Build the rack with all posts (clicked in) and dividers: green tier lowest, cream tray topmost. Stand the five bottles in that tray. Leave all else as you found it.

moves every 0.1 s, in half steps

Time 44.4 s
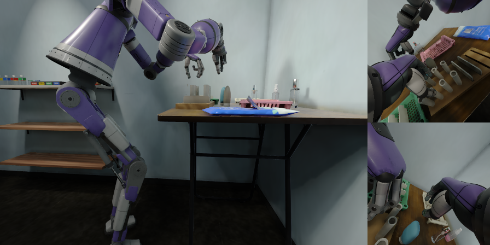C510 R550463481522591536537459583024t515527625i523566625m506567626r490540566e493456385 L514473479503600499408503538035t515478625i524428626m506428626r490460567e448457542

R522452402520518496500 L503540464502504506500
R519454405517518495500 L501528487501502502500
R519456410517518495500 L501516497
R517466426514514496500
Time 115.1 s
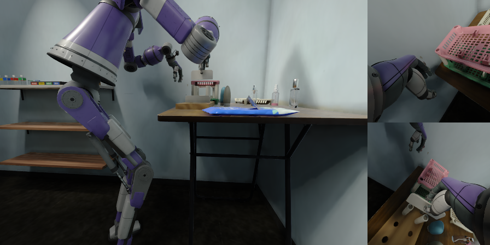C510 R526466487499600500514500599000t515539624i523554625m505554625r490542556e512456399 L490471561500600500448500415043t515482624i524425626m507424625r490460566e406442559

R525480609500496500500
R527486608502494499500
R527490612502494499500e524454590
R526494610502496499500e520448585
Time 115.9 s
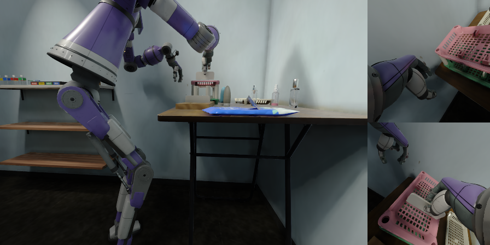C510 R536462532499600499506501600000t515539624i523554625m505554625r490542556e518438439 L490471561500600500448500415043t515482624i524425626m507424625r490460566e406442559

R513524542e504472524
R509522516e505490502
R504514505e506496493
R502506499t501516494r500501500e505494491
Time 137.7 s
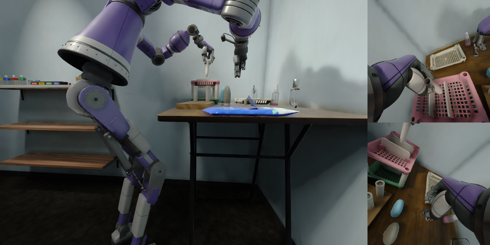C510 R572471478500600500537500593024t515527624i524566625m507566625r490540566e542432385 L542444540499600500403499475014t515469624i525442626m507439625r490457556e455431551

L553502597501490497500
L552506595502490499500
L552506593502490499500
L549508592502490499500
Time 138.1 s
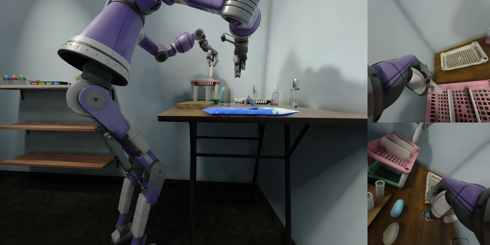C510 R572471478500600500537500593024t515527624i524566625m507566625r490540566e542432385 L553445560499600499405499468014t515469624i525442626m507439625r490457556e461426549

L545512583502492499500
L534520562502494499500
L520526533
L508524514t504481494i497512495
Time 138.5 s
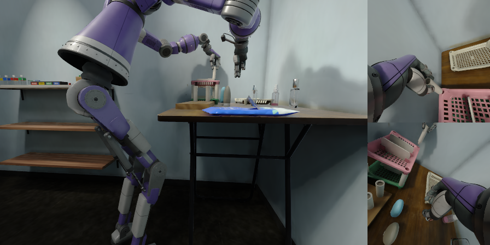C510 R572471478500600500537500593024t515527624i524566625m507566625r490540566e542432385 L559448573499600499407499464014t515469624i525442626m507439625r490457556e468420546

L503514503
hold
L501504497
hold
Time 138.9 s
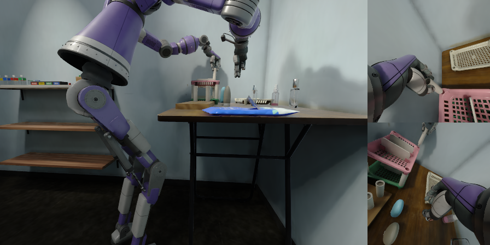C510 R572471478500600500537500593024t515527624i524566625m507566625r490540566e542432385 L560450573500600500407500464014t515469624i525442625m507439625r490457556e468420546

hold
hold
L497506499498500496500
L496510500495500493500
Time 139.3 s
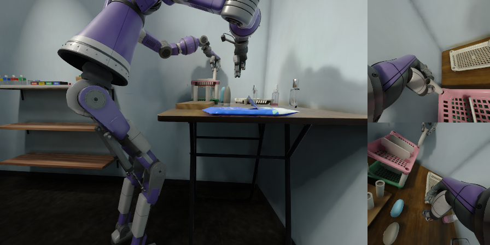C510 R572471477500600500537500593024t515527624i524566625m507566625r490540566e542432385 L560451573501600499407501464014t515469624i525442625m507439625r490457556e467421546

L496514500
L498514501
L500518500
L500516500
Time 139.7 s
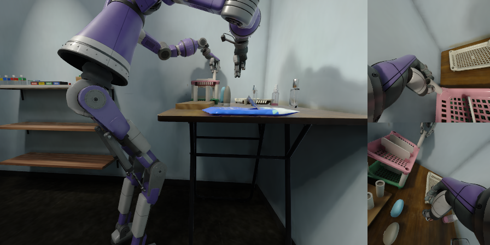C510 R572471477500600500537500593024t515527624i524566625m507566625r490540566e542432385 L559454573503600498407502464014t515469624i525442625m507439625r490457556e466424547

hold
hold
hold
L500508500
L500518500t504481494i497513495
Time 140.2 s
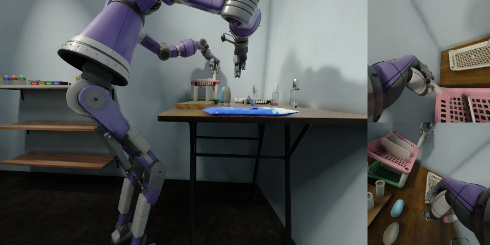C510 R572471478500600500537500593024t515527624i524566625m507566625r490540566e542432385 L559455573503600498407502464014t515469624i525442625m507439625r490457556e465425546

L497524499
L496524500m499507497
L496526502
hold
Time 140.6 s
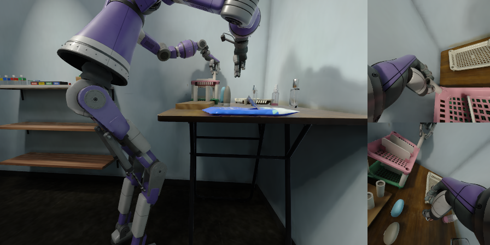C510 R572470477500600500537500593024t515527624i524566625m507566625r490540566e542432385 L559456573504600498407503464013t515469624i524442625m506439624r490457556e465426546

hold
Lt502480493i497510496m500507497
hold
hold
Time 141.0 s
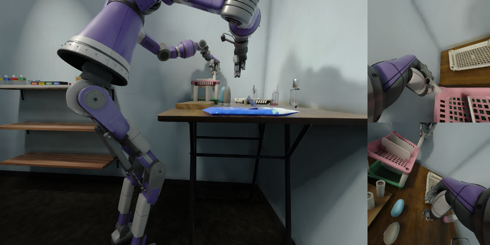C510 R572471477500600500537500593024t515527624i524566625m507566625r490540566e542432385 L559457573504600498407503464013t515469624i524441625m506439624r490457556e465426546

L498514501t502485496i499508498m500506498
L500506500t501495499i500503499m500502499
L503504501t500501500i500500499m499500500
L500502500t500501500i500499500m500499500
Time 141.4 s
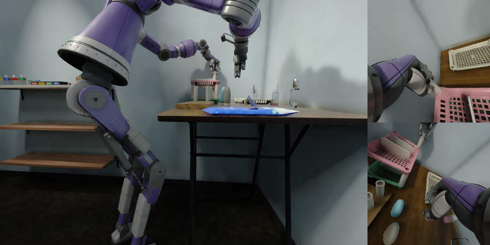C510 R572471478500600500537500593024t515527624i524566625m507566625r490540566e542432385 L560456573503600498407502464016t515471624i524441625m506438624r490457556e465425546

L500494500t500502500i500498500m500498500
L498484501t500502500i500498500m500498500
L498470501t500504500i499496500m500496500
L494462500t500502500m500497500
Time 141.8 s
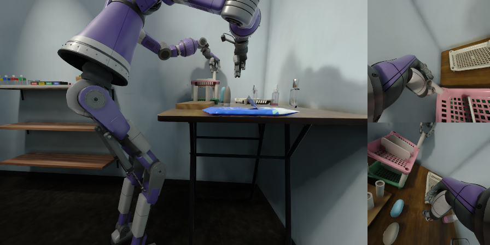C510 R572470478500600500537500593024t515527624i524566625m507566625r490540566e542432385 L559452573503600498407502464023t515474624i524437625m506435625r490457556e466424547

L481472495i500495500r500501503
L470492491r500502506
L475506493m500499501r500503507
L490510498i500499500r500501506
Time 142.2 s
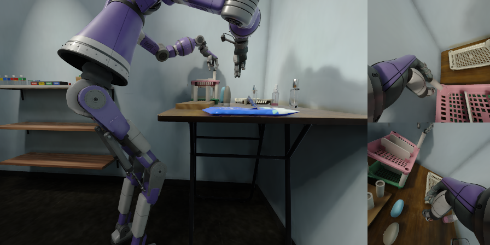C510 R572470478500600500537500593024t515527624i524566625m507566625r490540566e542432385 L555450572503600498407502464026t515474624i524433625m506433625r490460562e462426549

L497518499r500500504
L497526499
L494538500
L492546501r500500501
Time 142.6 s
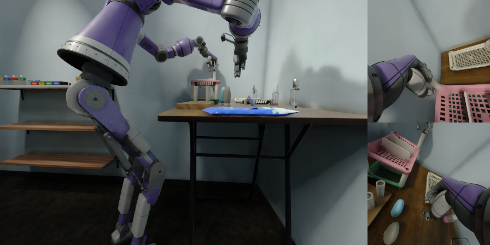C510 R572470477500600500537500593024t515527624i524566625m507566625r490540566e542432385 L555451571506600499407505464025t515474624i524434625m506434624r490460565e460427549

L493548503i500497501m501496502
hold
Lm501497502
L496542500i499499502m500497503
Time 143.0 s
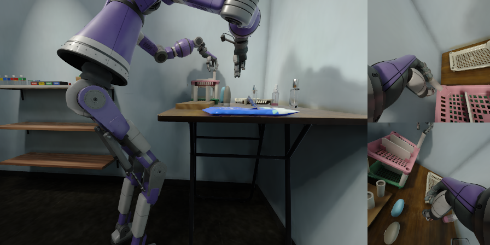C510 R572471477500600500537500593024t515527624i524566625m507566625r490540566e542432385 L554451571507600499407507464026t515474624i524433624m506434624r490460566e459428549

L498528501
L500512500
L501500502m501496503
L503490501
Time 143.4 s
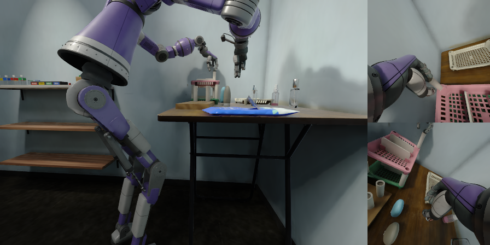C510 R572471478500600500537500593024t515527624i524566625m507566625r490540566e542432385 L554450572504600498407503464026t515474624i523432626m506433626r490460566e461427549

L502482499e506478504
L502476499i500500499m500499500
Li501501499m500502498
L500496500
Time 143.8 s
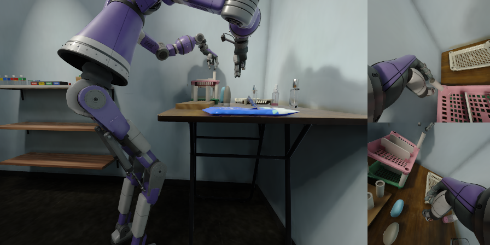C510 R572470478500600500537500593024t515527624i524566625m507566625r490540566e542432385 L555447571503600498407502464027t515474624i524433625m507432626r490460566e462424550

hold
hold
L496490484t500505500i500495500m499496500
L491484463500502500500
L485492433500506500500
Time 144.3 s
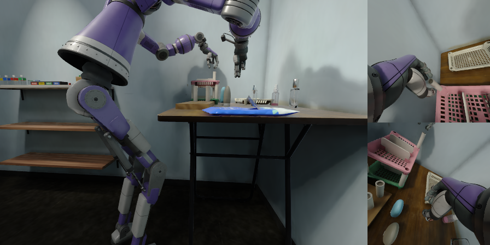C510 R572470478500600500537500593024t515527624i524566625m507566625r490540566e542432385 L554445568503600498407502464033t514477624i524429625m506429625r490460566e461424550

L480510409501508502500
L475528398501510502500
L475536398501512502500
L476544395499512503500
